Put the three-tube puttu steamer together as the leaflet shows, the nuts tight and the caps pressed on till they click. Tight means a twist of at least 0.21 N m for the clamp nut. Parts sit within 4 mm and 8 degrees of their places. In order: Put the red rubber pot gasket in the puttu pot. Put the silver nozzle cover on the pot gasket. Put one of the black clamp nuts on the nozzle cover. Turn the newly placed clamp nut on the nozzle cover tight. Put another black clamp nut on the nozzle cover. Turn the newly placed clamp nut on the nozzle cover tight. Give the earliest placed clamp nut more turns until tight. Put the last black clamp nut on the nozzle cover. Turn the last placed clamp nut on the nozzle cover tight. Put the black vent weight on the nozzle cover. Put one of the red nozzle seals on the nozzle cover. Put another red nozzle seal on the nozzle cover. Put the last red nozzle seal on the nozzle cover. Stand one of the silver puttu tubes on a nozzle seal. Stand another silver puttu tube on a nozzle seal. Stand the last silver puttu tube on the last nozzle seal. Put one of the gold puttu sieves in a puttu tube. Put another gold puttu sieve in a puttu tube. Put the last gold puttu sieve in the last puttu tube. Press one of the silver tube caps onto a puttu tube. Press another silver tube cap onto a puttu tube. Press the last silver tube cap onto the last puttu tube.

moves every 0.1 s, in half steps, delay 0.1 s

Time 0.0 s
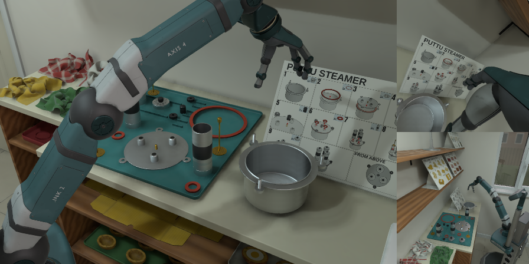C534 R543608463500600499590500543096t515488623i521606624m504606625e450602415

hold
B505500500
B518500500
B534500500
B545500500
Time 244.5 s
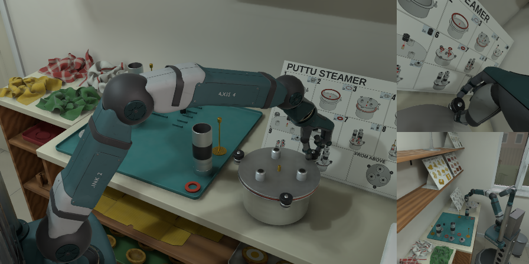C534 R571664468500600500593500538012t506527624i520565625m507544569e464597420

Rt495501500i506500500
Rt491505500i509496500
Rt491507500i509494500
Rt496507500i505493500
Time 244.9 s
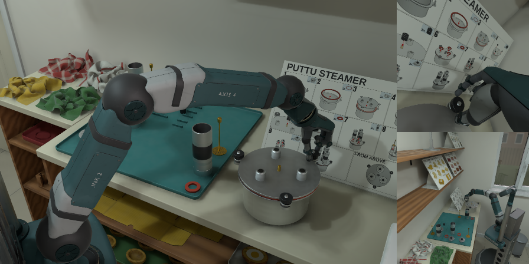C534 R571664467500600500593500537013t501527625i529565625m507544569e464597420

Rt504510499i497490498
Rt511515499i492485496
Rt512515498i491485495
Rt514510499i494488496
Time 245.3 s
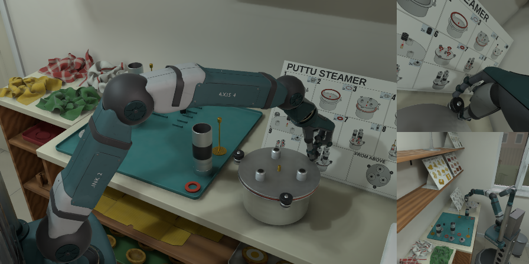C534 R571664467500600500593500537002t501534625i529558625m507544569e464597420

hold
Ri494489495
Rt513510498i494488495
Ri494488495
Rt514511498i495488495
Rt514512498i494488495
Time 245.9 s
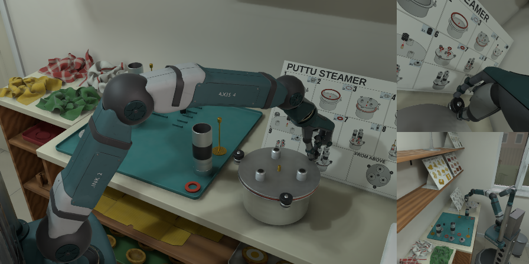C534 R571664467500600500593500538004t502532624i526559625m507544569e464597420

hold
Rt514512497i495489495
Rt502497500i501503500
Rt500495500i503506500
Ri504505500
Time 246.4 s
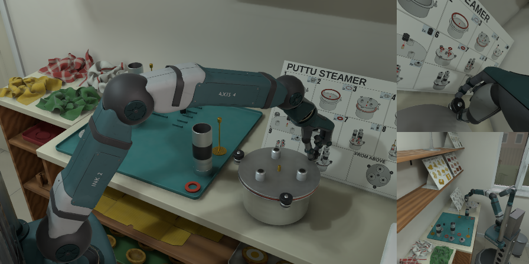C534 R571664467500600500593500538007t502531624i524561625m507544569e464597420

Rt498499500i504502500
Rt496502500i505498500
Rt495504500i505496500
Rt497504500i503495499
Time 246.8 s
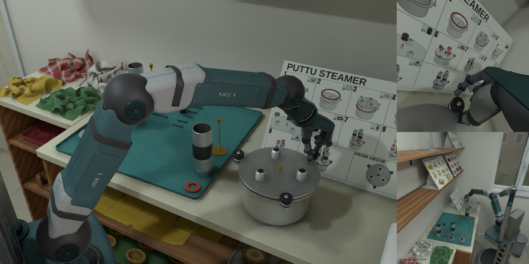C534 R571664467500600500593500538012t500528624i529565625m507544569e464597420

Rt502507500i498493499
Rt509512499i493488497
Rt513515498i491485495
Rt514510499i493488496
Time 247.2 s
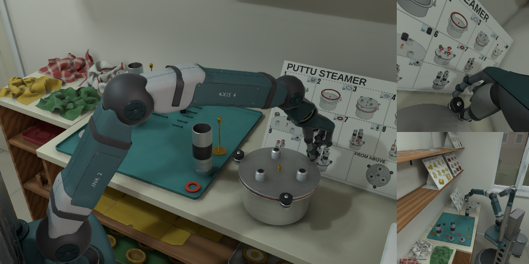C534 R571664467500600500593500537002t500534624i530558625m507544569e464597420

hold
Rt513509499i494489496
hold
Rt513510499
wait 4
Rt510513498i496487495
Rt504506499i499495497
Rt498498500i502503500
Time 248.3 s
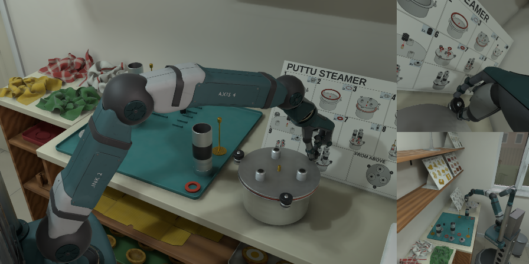C534 R571664467500600500593500538003t501533624i527559625m507544569e464597420

Rt498495500i502505500
Rt502493500i499506500
Rt508493500i493507500
Rt512494500i488506500
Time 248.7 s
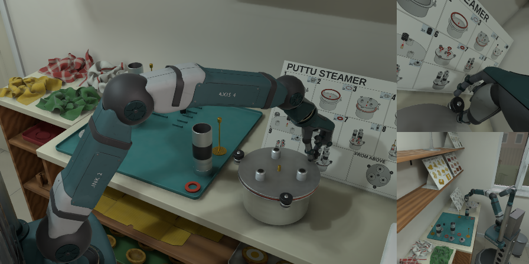C534 R571664467500600500593500538012t501528624i528565625m507544569e464597420

Rt512496500i489504500
Rt499501500i501500500m500500501
Rt503500500i498501501m499499504
Rt503500500m499499505
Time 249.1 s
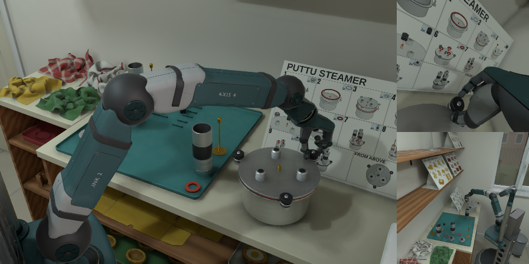C534 R571664467500600500593500537017t510524624i520569625m507544570e464597420

Rt505499500
Ri498500500
R498498501
hold
hold
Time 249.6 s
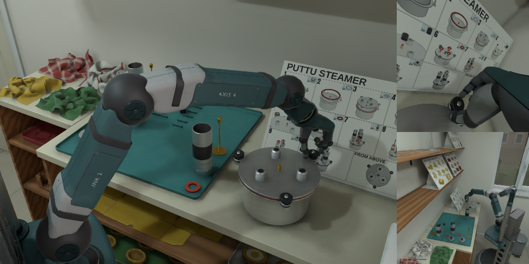C534 R571664467500600500593500537018t515524624i515571626m506543574e464597420

hold
Rt500505500i500494500
hold
Rt500505500i500493500
Rt500499500i500493500
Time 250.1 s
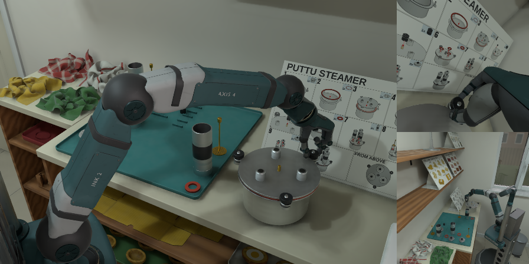C534 R571664467500600500593500538014t515526625i515567626m506543574e464597420

Rt500505499i500494499
Rt501511497i502489496m500500497
Rt502518495i503485494
R499500498i502484494m500500497
Rt501516495m500500497
